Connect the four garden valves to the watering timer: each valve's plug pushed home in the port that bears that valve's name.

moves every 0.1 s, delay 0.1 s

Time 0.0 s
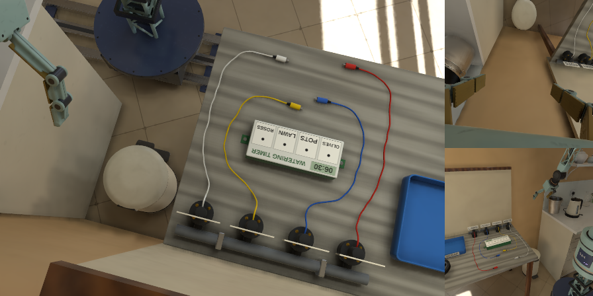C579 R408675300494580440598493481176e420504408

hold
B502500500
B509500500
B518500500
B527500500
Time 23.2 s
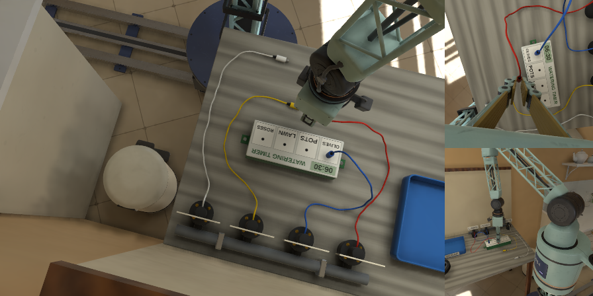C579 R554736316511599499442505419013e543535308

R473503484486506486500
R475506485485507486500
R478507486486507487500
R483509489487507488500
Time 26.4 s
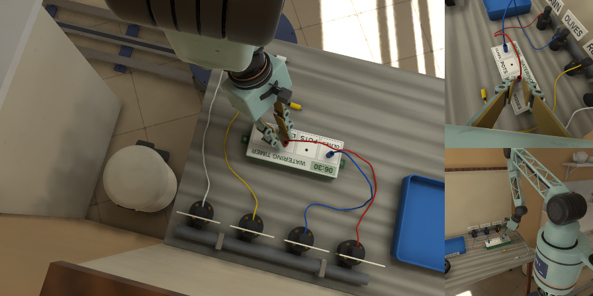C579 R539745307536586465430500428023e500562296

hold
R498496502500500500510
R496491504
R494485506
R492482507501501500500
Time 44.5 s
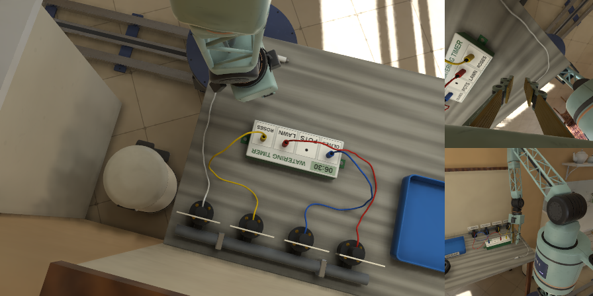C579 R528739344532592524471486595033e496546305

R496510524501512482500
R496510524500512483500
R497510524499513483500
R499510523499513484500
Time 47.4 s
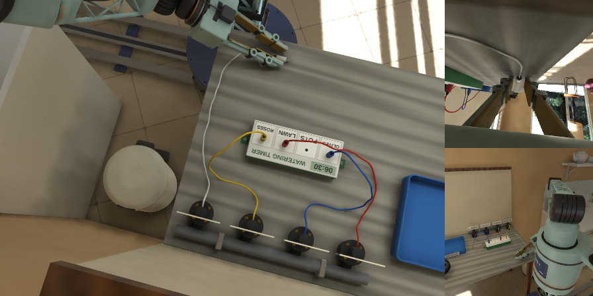C579 R539758368584548475529499596033e407630337

R500500500
hold
hold
hold
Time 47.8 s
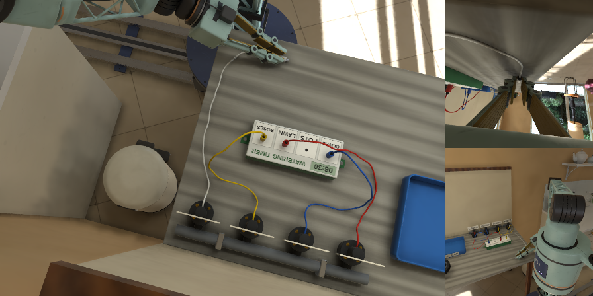C579 R539758368584548475529499596013e407630337

hold
hold
R500496500
R500491499500499501500
R499489496500495503500
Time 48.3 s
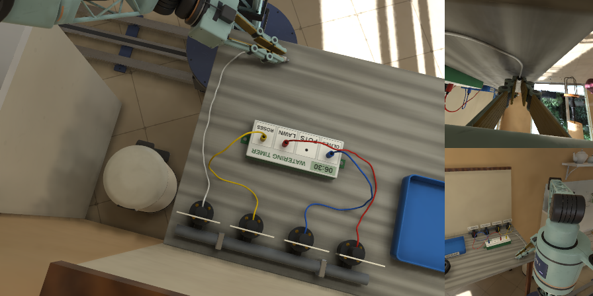C579 R539756368584549475529500596013e408628337

R500489493501490506500
R500489490502486508500
R501488487502484510500
R501489484502484511500
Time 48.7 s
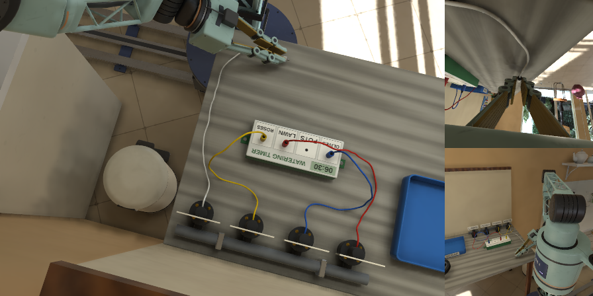C579 R538751364581558491512500599013e426606320

R502489482502484512500
R502489480501485512500
R503489479501485512500
R504490478501485513500
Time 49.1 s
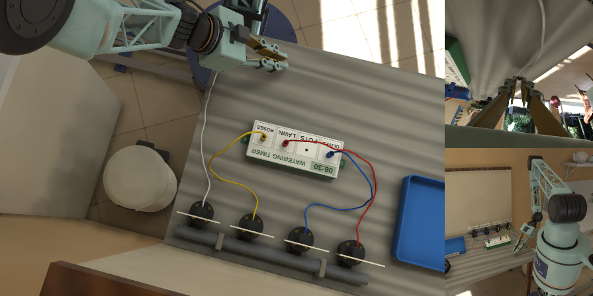C579 R539747357570570509489498599013e457580305

R505490477500485514500
R506491476499486514500
R506491476498486514500
R507492476498486515500
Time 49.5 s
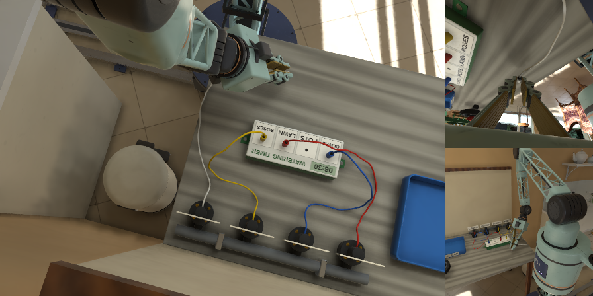C579 R541743347552582522469494595013e489559300

R508492477497487515500
R509492477495487516500
R508493476495487516500
R508493477494488516500
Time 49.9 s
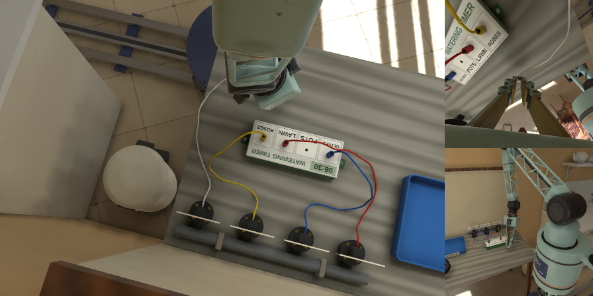C579 R545740337529592525454490588013e519544302

R508494477493488515500
R508495478491488515500
R508496479491488515500
R505497484493491512500
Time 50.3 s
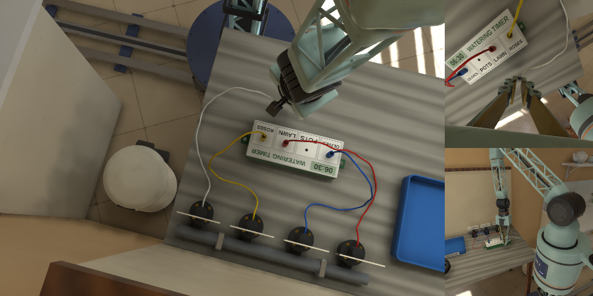C579 R548738328505598518441489580013e544537307

R503497492496495507500
R501498493498497503500
R501500496498498502500
R502499494497498502500
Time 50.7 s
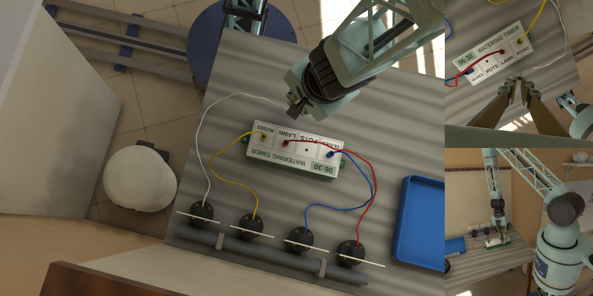C579 R549737325497599513438488577013e552535309

R502500497497498502500
R501502501498498502500
R502498489496498502500
R500504504498498502500
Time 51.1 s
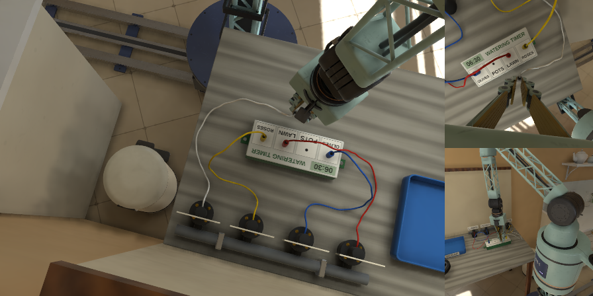C579 R550737322493599509436488576013e557535310

R501499500498497502500
R503494478492496504500
R501508506495493508500
R509495476488488510500
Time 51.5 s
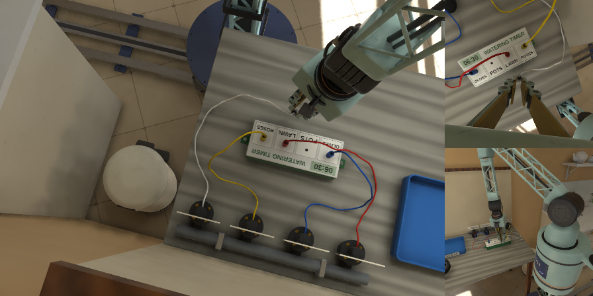C579 R551736320488599504431489572013e563534312

R508501482485489511500
R507501483486488510500
R507501484486489508500
R507502485487490507500
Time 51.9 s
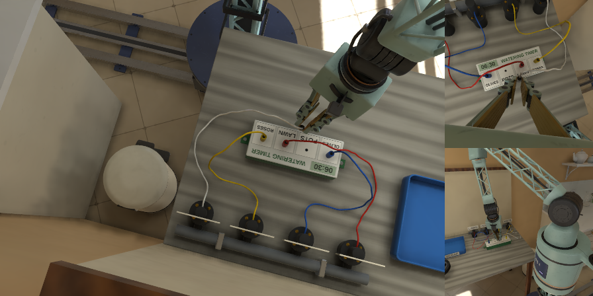C579 R555736312477596481422493562013e579538314

R507503485487491505500
R506505487488492504500
R505507489490493503500
R505508491492494502500
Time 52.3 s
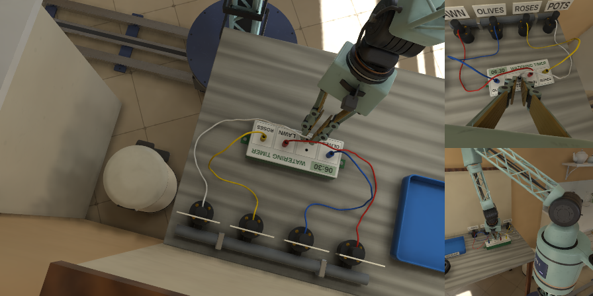C579 R558737306475590464415498553013e589546314

R504509493494495501500
R502507496496497500500
R501504498
hold
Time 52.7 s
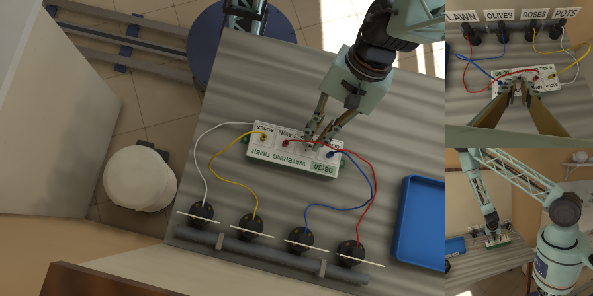C579 R559740304476587457413500549013e593552311

hold
R500504501500499501500
R500508501
R500510501
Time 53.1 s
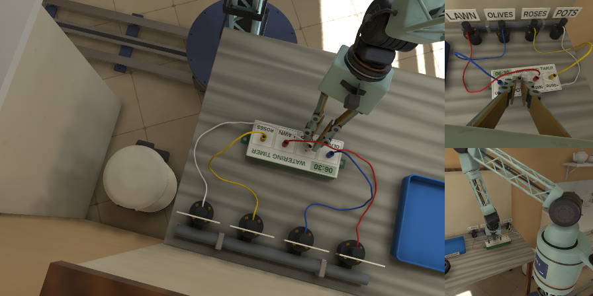C579 R559742304476587457412500548013e593555311

R500509501
R500509501
R500510501
R500510501
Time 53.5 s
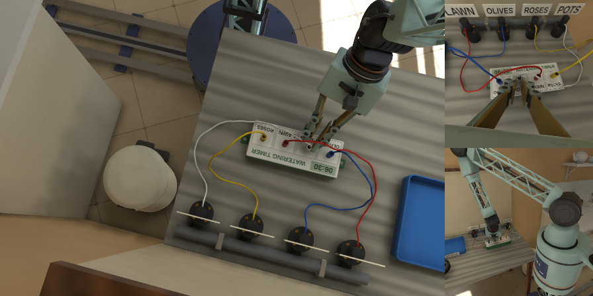C579 R559745304476586456412500548013e595559309

R500511500
hold
hold
R499503501
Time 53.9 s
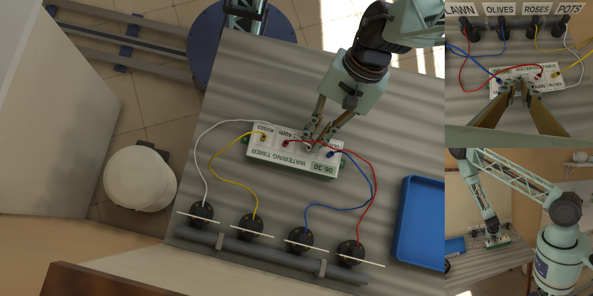C579 R559746304475586455412500548013e596561309

R499500501
R499499501
hold
hold
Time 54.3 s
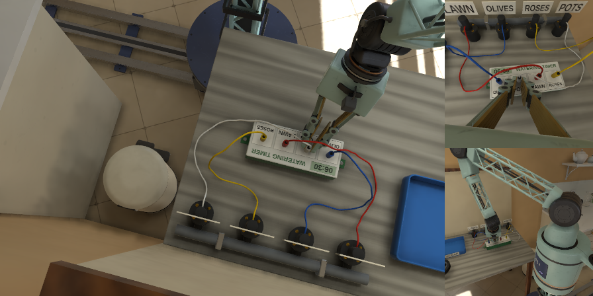C579 R559746304476587457412500548013e594560309

R500500500500500500500
hold
hold
hold
R500500500500500500510
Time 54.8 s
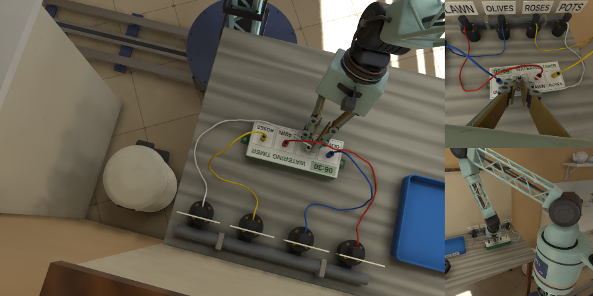C579 R559746304476587457412500548013e594560309

R500500500500500500509
hold
hold
hold
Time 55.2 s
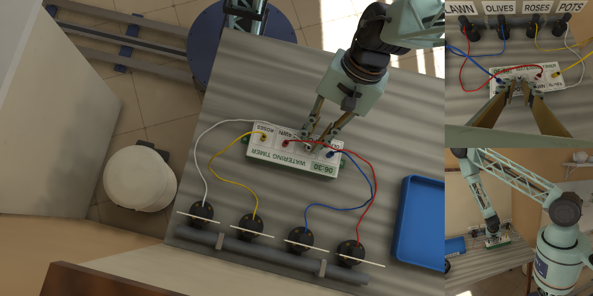C579 R559746304476587457412500548022e594560309

hold
R501495503500500500518
R502490505
R504484508
R506481511500501501500
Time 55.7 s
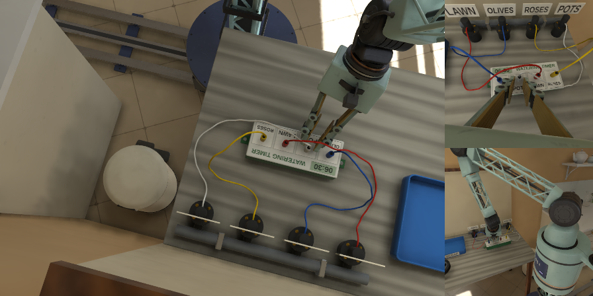C579 R560742306477587457412500548037e595556311

R511477519500505501500
R515474527500509501500
R518474533500512501500
R520475535501513501500
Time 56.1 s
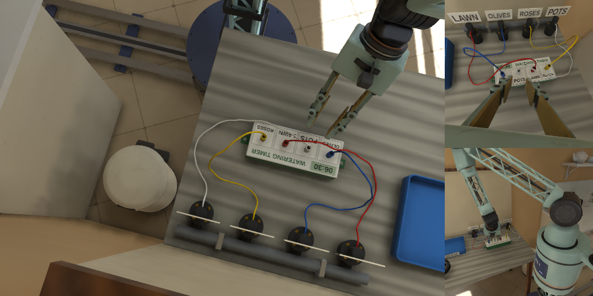C579 R566732316472587459418501557040e607545324

R519478533501513500500
R515482528500511500500
R508491517
hold
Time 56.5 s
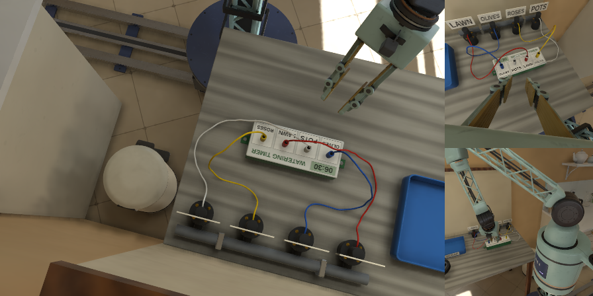C579 R572724327467586462426501568040e617536338

R500501500501501500500
hold
hold
hold
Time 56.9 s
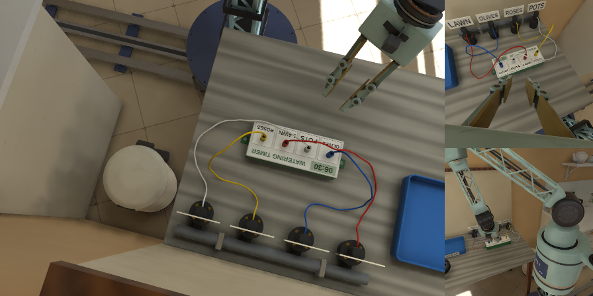C579 R572724328466587463427501568040e617536338

hold
hold
hold
hold
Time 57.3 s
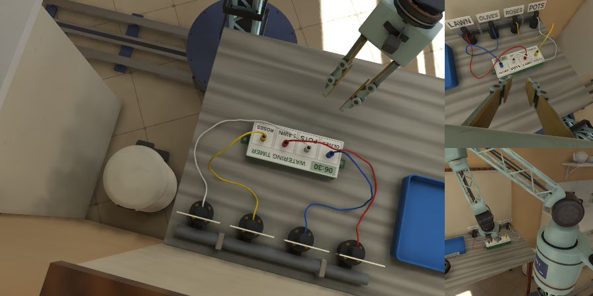C579 R572724327467587463427501568040e617536338

hold
hold
hold
hold
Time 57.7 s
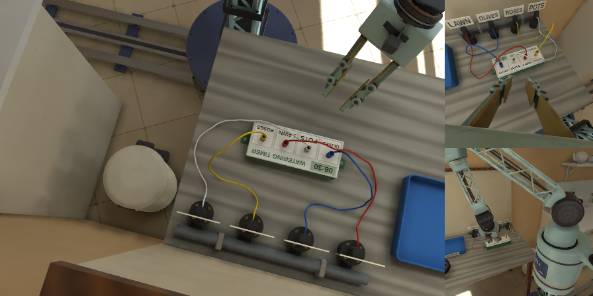C579 R572724327467587463427501568040e617536338

done
